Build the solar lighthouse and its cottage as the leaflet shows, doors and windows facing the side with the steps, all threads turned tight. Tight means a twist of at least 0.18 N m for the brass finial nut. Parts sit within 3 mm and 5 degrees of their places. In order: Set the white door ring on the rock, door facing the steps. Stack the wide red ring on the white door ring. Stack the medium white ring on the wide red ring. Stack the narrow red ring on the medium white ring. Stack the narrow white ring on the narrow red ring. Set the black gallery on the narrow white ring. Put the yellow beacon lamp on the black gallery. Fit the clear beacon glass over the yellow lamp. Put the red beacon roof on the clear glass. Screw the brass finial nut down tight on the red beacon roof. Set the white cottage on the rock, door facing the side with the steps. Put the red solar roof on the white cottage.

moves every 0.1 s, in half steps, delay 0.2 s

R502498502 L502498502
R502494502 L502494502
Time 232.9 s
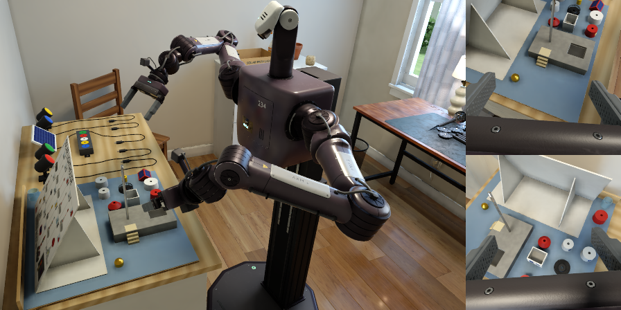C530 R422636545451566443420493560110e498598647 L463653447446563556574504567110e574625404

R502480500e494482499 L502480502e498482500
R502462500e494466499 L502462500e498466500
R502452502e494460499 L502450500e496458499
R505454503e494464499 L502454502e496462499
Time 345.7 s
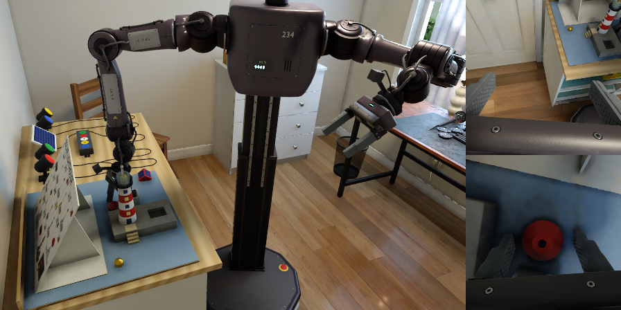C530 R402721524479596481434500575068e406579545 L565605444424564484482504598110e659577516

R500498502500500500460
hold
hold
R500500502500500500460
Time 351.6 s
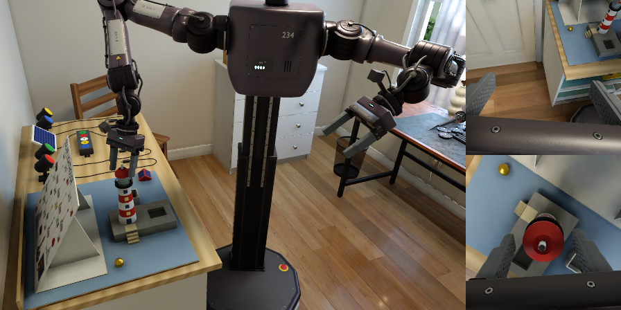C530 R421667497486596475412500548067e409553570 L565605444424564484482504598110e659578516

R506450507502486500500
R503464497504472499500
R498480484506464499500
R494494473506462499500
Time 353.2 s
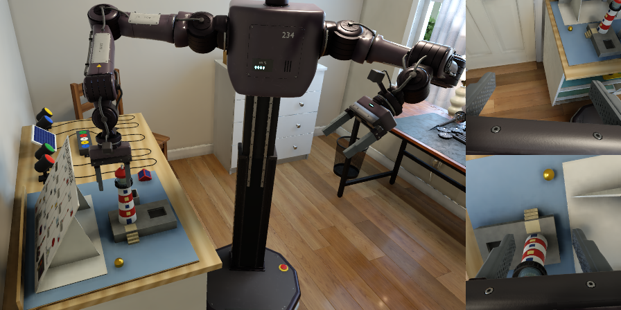C530 R422669476506599486408500460067e405568549 L565605444425564484482504598110e659578516

R512546471505464503500
R510546471503464503500
R506546474503464505500
R505544476503466505500e519532447
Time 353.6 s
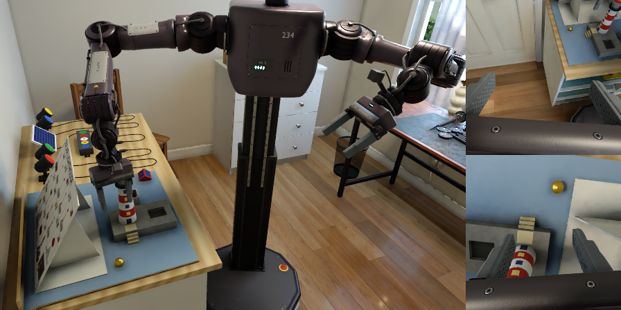C530 R424680468507599492423500437067e407578538 L565605444425564484482504598110e659578516

R504542474503466503500
R502540475501464506500
R501542477501464506500
R499540478503464505500
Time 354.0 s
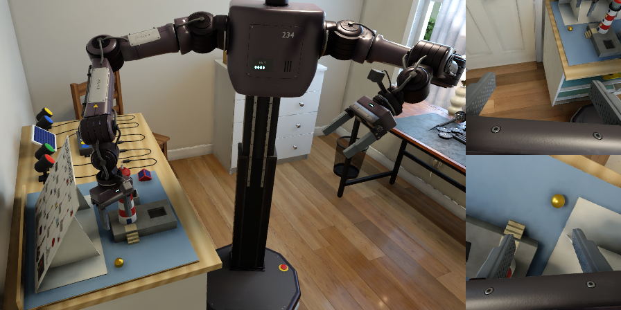C530 R425690462506600496442500418067e411585528 L565605444425564484482504598110e659578517

R499540480503464505500
R500542482501464506500
R500542484499466504500
R499540486499470504500
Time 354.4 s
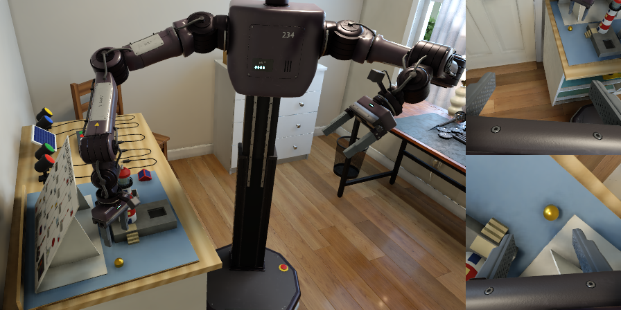C530 R424700457502600500467501406067e417591519 L565605444425564484482504598110e659578517

R499524494501482504500
hold
hold
R501498504
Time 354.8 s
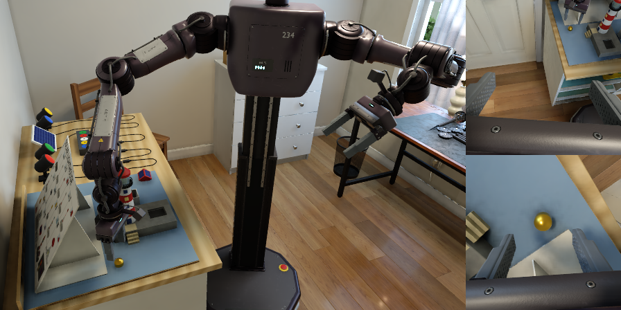C530 R424707454500600500485500401067e420594515 L565605444425564484482504598110e659577517

hold
hold
hold
hold
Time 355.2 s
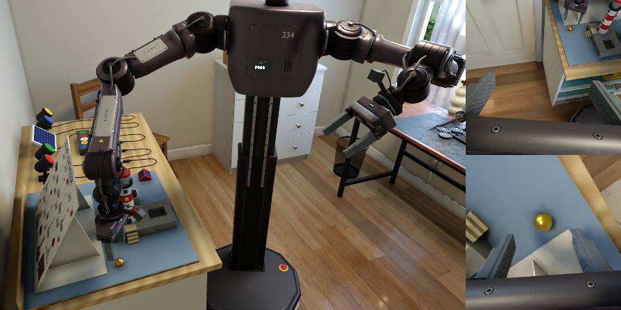C530 R424707454500600500484500401067e420594515 L565605444424564484482504598110e659577517

R501498504
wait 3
R502518502500500500481
R502540502
R503550503
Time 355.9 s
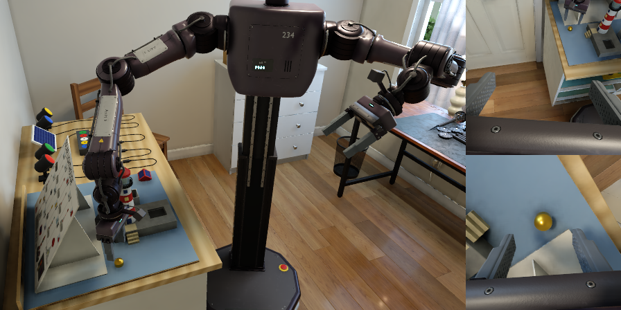C530 R424707454500600500484500401067e421595514 L565605444424564484482504598110e659577517

R500548502498500500500
R500542502
R500530502e524514480
R501516504
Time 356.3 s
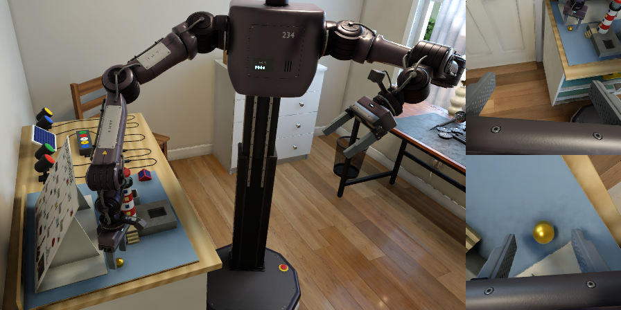C530 R424718454500600500484500401050e426601511 L565605444425564484482504598110e659577517

hold
hold
hold
hold
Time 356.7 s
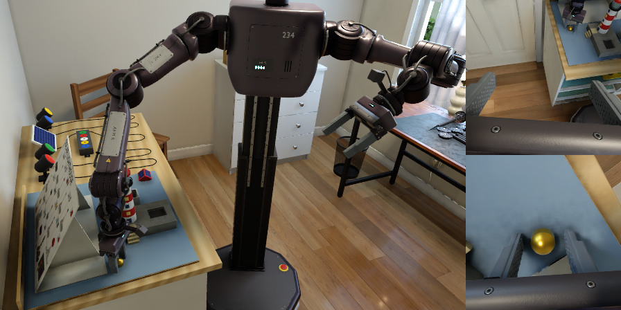C530 R424722454500600500484500401048e427601510 L565605444424564484482504598110e659577517

hold
R502498502500500500460
R502498502500500500460
R500496502500500500460
R500496502500500500460
R500498502
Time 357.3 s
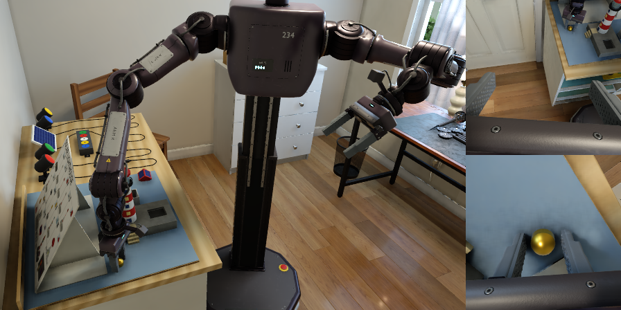C530 R424721454500600500484500401027e427601510 L565605444424564484482504598110e659577517

hold
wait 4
R501474504
R501448506
R509428512
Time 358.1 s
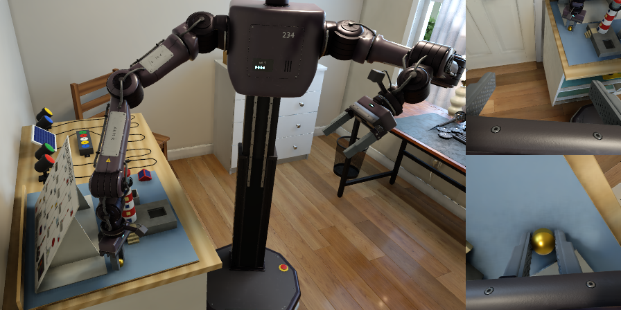C530 R424721454500600500484500401026e426600511 L565605444424564484482504598110e659578517

R523420528
R539424546e457452538
R551436564
R556444573
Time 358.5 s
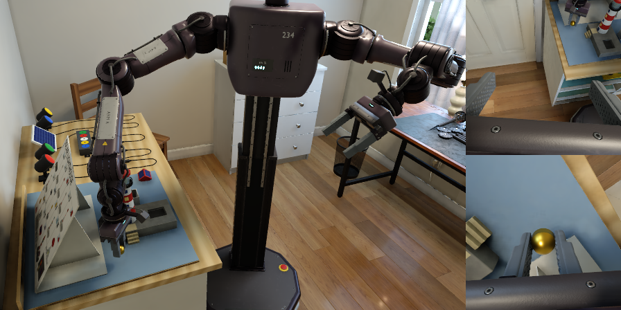C530 R427705458500600500484499401026e416589519 L565605444424564484483504598110e659578517

R554444574
R547440573
R537434572
R524424568
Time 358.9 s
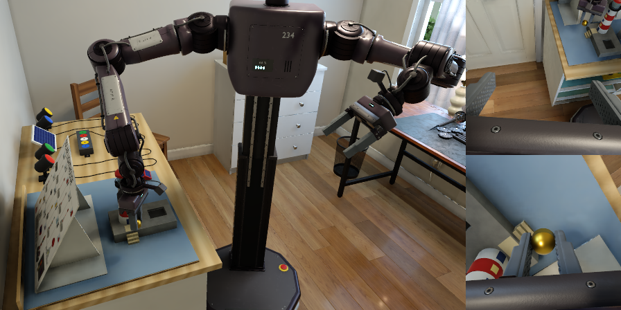C530 R439693474500600500484500401026e409581531 L565605444424563484483504598110e659578517

R512416563
R498410556
R484410549
R466414541
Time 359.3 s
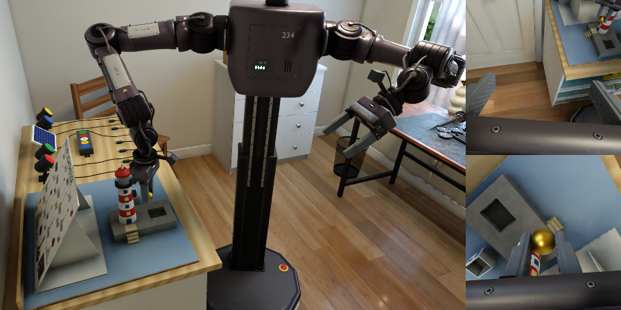C530 R443676488500600500484500401026e405571544 L565605444424563484483504598110e659578516

R448422534
R432442526
R424466517
R435492513e504492528
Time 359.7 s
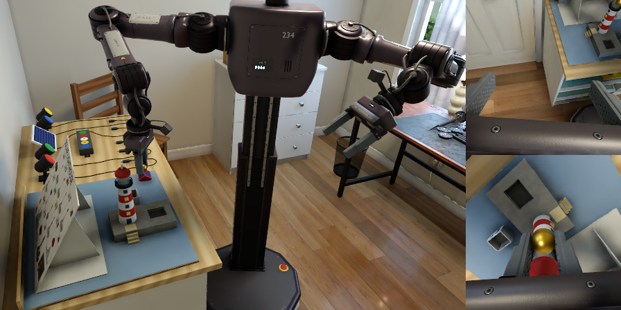C530 R434658496500600500484500401026e406562560 L565605444424563484483504598110e659578516

R455510508
R478510503
hold
R502498502
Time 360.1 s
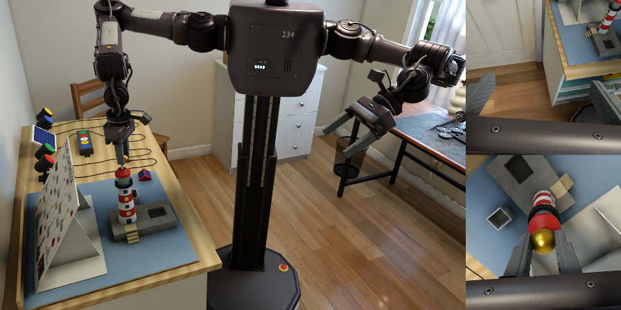C530 R422657498500600500484500401026e407561565 L565605444425564484482504598110e659577516

hold
hold
R500506502
R498514502
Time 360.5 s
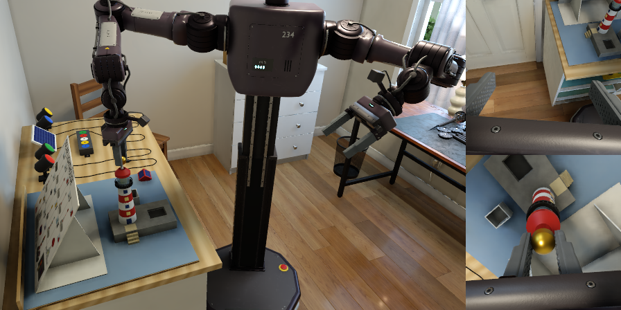C530 R422657498500600500484500401026e407561565 L565605444424564484482504598110e659577516

R500514502
R500510502
R500506502
R503504503
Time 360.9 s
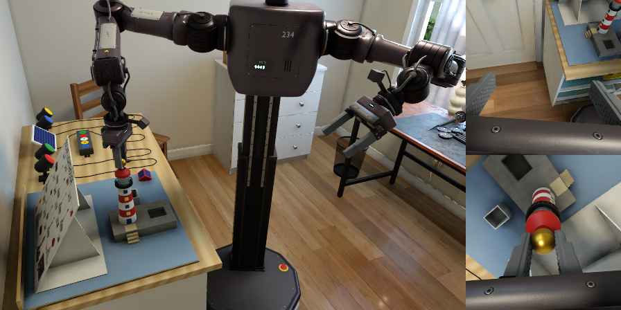C530 R421660498500600500484500401026e406561564 L565605444425564484482504598110e659577516

hold
hold
R500500502500544500500
R500500502500586500500
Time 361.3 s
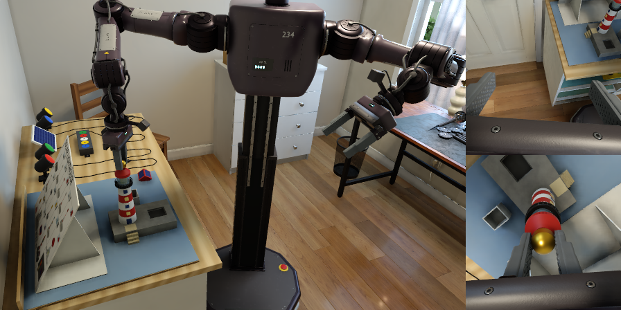C530 R421661498500600500484500401026e406561564 L565605444424564484482504598110e659577516

R500500502500602500500
R500500502500604500500
R500500502500606500500e498510502
R500500502500604500500
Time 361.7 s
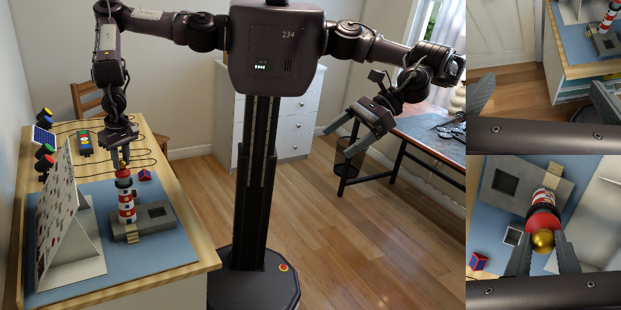C530 R421661498500600500424500435026e406561564 L565605444424563484482504598110e659577516

R500500502500604500500
R500500502500604500500
R500500502500604500500
R500500502500604500500
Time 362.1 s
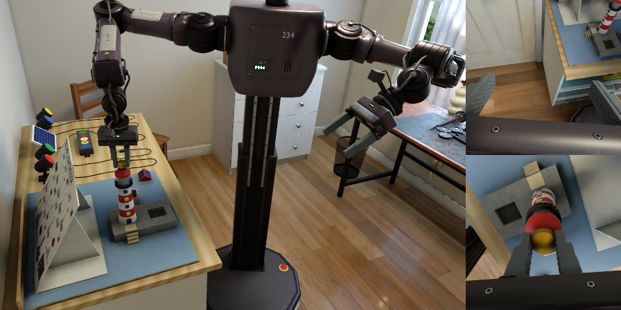C530 R422661498500600500400500509026e406562564 L565605444424563484482504598110e659578516

R498500502500604500500
R498500502500604500500e499510496
R498500502500604500500
R498500502500604500500
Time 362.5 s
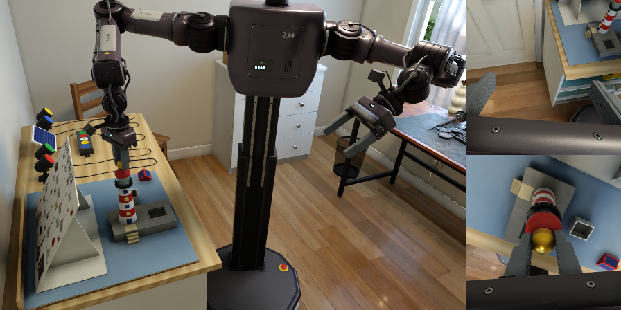C530 R422661498500600500436500577026e406562564 L565605444424563484482504598110e659578516

R498500502500606500500
R498500502500604500500
R498500502500604500500
R498500502500604500500e498508500
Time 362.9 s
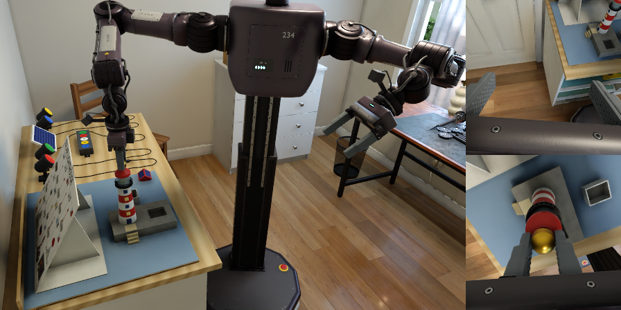C530 R422661498500600500509500600026e406563564 L565605444424563484482504598110e659578516

R498500502500604500500
R499500504500604500500
R499500504500606500500
R499500504500604500500
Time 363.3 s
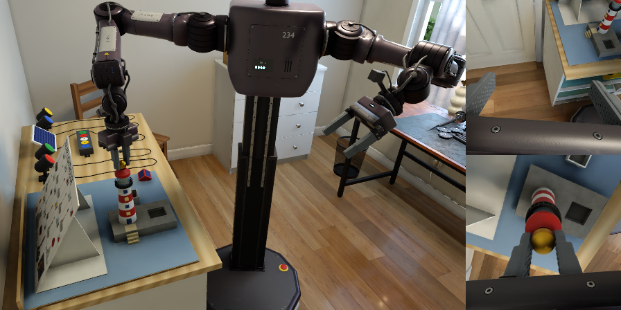C530 R422661498500600500577500564026e406564564 L565605444424563484482504598110e659578516

R499500504500604500500
R499500504500604500500e499506496
R499500504500604500500
R499500504500604500500
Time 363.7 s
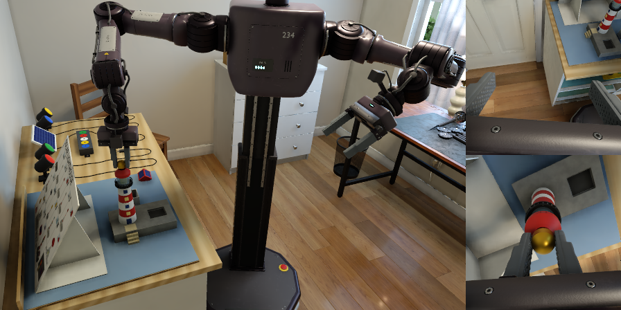C530 R422661498500600500599500490026e406564565 L565605444424563484482504598110e659578516

R499500504500604500500
R501500504500598500500e498508500
R501500504500562500500
hold
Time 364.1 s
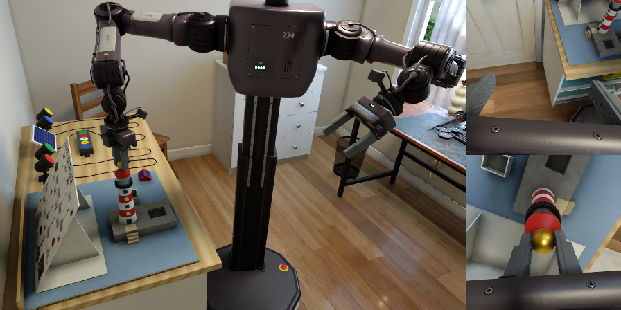C530 R421661498500600500565500424026e406564565 L565605444424564484482504598110e659578516

hold
hold
R501500504500500500510
hold
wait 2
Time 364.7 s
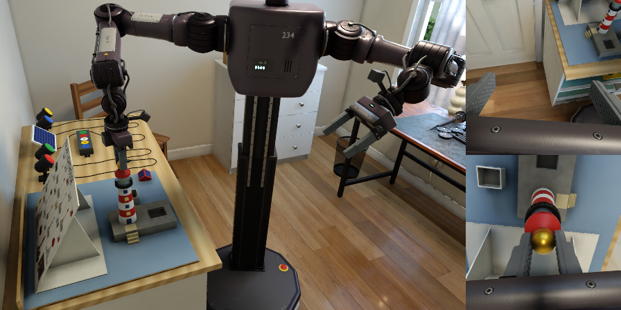C530 R421661498500600500557500418026e406565565 L565605444424564484482504598110e659578516

hold
hold
R502498502500476500500
R502498502500434500500
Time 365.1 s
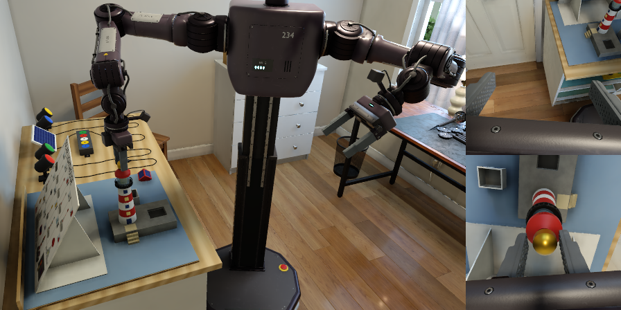C530 R421661498500600500557500418036e406565565 L565605444424564484482504598110e659578516

R500500502500404500500
R500500502500396500500
R500498502500396500500
R502498502498396500500e499506496
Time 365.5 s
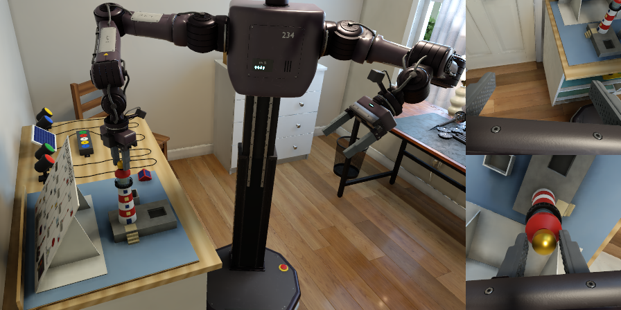C530 R421661498500600500591500458036e406564564 L565605444424564484482504598110e659578516

R503498503498396500500
R500498502500394500500
R501498504500394500500
R502498502500394500500
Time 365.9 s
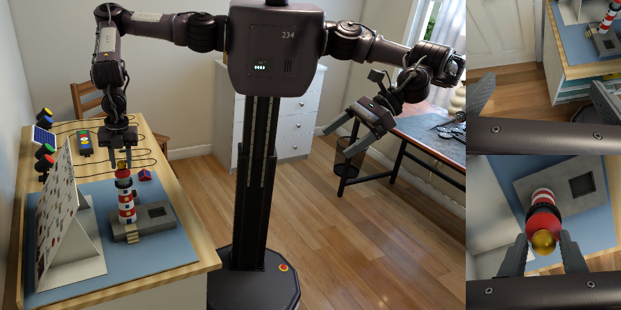C530 R421661498500600500594500535036e406564565 L565605444424564484482504598110e659578516

R502498502500396500500
R500500502500396500500
R500498502498396500500e500504498
R500498502498394500500
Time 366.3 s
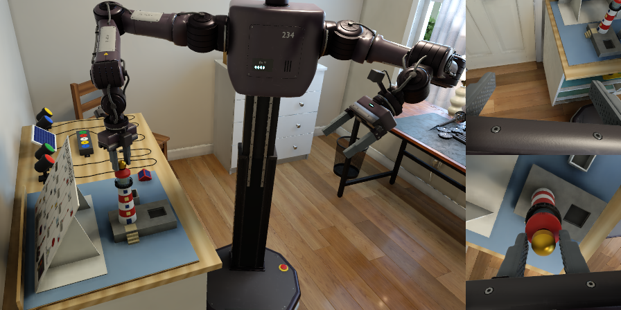C530 R421661498501600500541499591036e406563564 L565605444425564484482504598110e659578516

R501498504498394500500
R503498503500394502500
R502498502500396502500
R502500502500396500500
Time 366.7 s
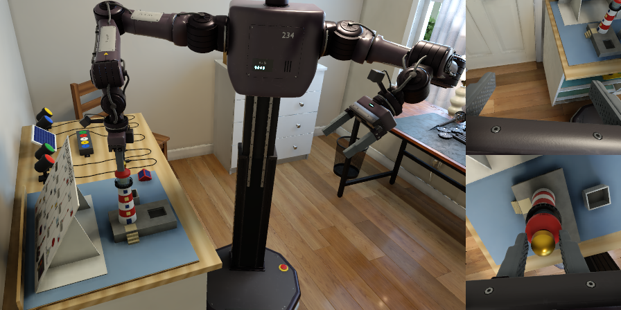C530 R421661498500600500463500593036e406562564 L565605444424564484482504598110e659578516

R500500502500396500500e498504500
R500498502500394500500
R500498502500394500500
R501498504500396500500
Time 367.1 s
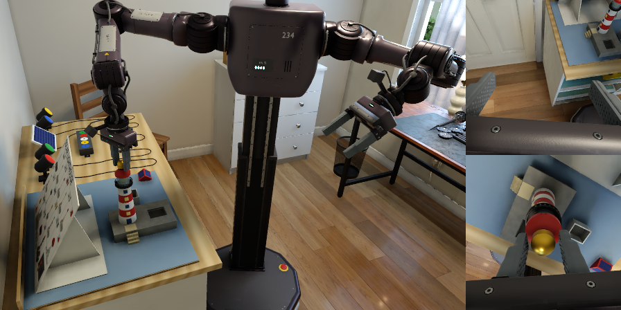C530 R421661498500600500408500539036e406562564 L565605444424564484482504598110e659578516

R502498502500396500500
R502498502500394500500
R501498504500394500500
R500498502500396500500e498504500
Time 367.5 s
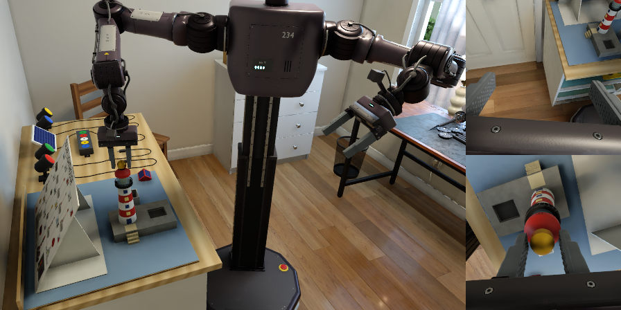C530 R421661498500600500408500461036e406561563 L565605444425564484482504598110e659578516

R500500502500396500500
R500498502500394500500
R501498504500418500500
R502498502500460500500
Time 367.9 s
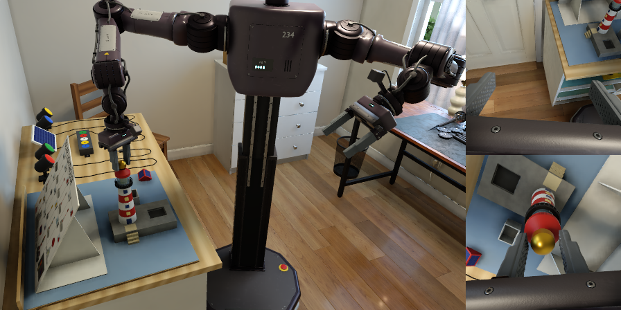C530 R421661498500600500463500407036e406561563 L565605444424564484482504598110e659577516

hold
hold
hold
R501500504500502500464
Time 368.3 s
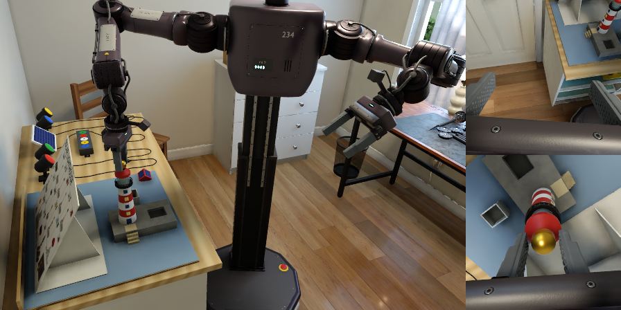C530 R421661498500600500490500401036e406561563 L565605444424564484482504598110e659577516

hold
R500498502
hold
hold
hold
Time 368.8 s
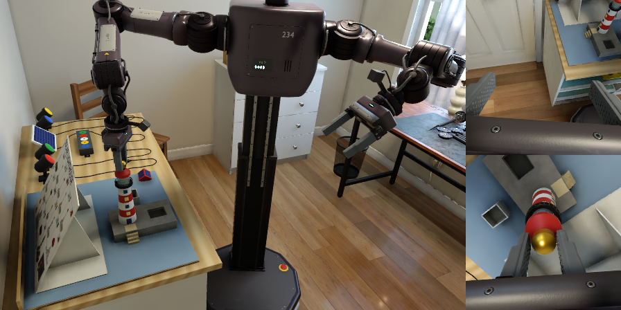C530 R421661498500600500489500401026e406561563 L565605444424564484482504598110e659577516

R503498503500522500500
R503498503500564500500
R503498503500594500500
R502498502498604500500e500508498
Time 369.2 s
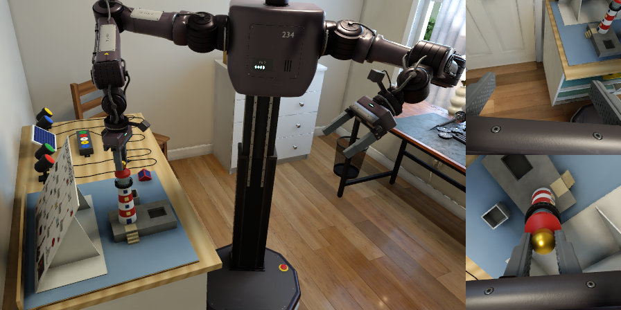C530 R421661498500600500476500403026e406561563 L565605444425564484482504598110e659577516

R502498502498604500500
R500498502500604500500
R500498502500604500500
R500498502498604500500
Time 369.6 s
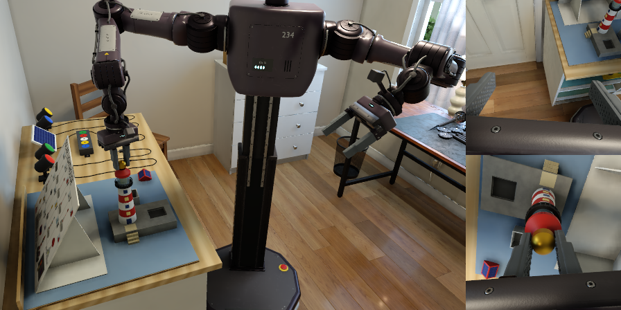C530 R421661498500600500415500447026e406562564 L565605444425564484482504598110e659578516

R500498500498604500500e500508498
R500498500500604500500
R500498500500604500500
R498498500500604500500
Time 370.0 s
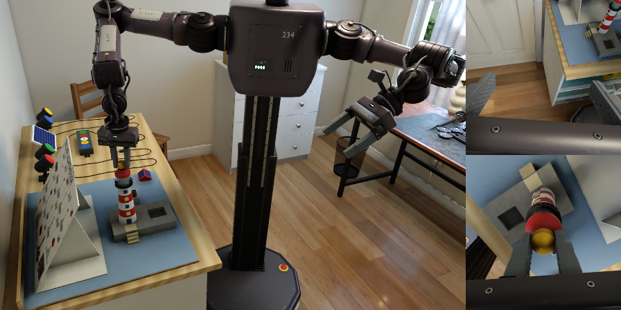C530 R422661498500600500403500523026e406562564 L565605444424563484482504598110e659577516

R498498500500604500500
R498498500500606500500e500508498
R498498502500606500500
R497498503500604500500
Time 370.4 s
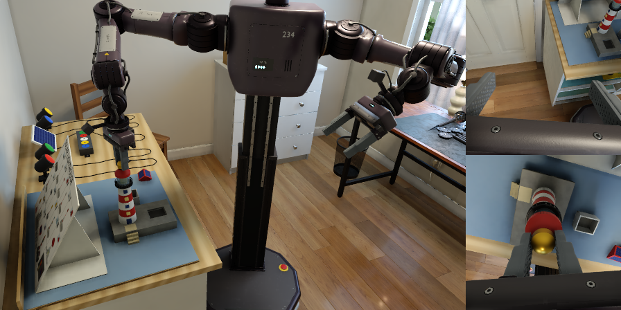C530 R422661498501600500448500585026e406563564 L565605444424563484482504598110e659578516

R497498503500604500500
R497498503500604502500
R497498503500604502500
R497498503500604500500e499508496
